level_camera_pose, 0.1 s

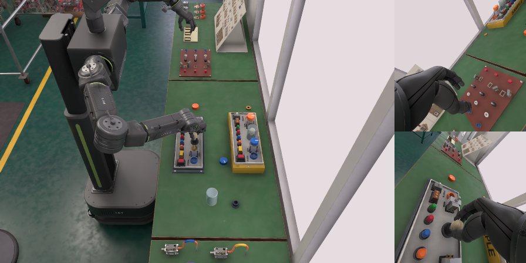R -4 1035 937, 0 100 -1, 46 1 89, 18, tips 11 23 105, 21 52 106, 6 54 105, -8 34 54, -18 33 49. L -50 899 1543, 0 100 0, -96 0 26, 36, tips 13 -15 105, 20 -64 106, 6 -64 105, -9 -34 55, -18 -33 50. Base. Camera 1090, 0 74 68, 100 -1 0
R499759484500600499546501589018t500500500i500500500m500500500r500500500l500500500 L488725636500600500404500526036t500500500i500500500m500500500r500500500l500500500 B500500500

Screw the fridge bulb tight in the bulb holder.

R499759484500600500574500567003t502506498i499495499m500499500 L488725636500600500404500526037t499501500
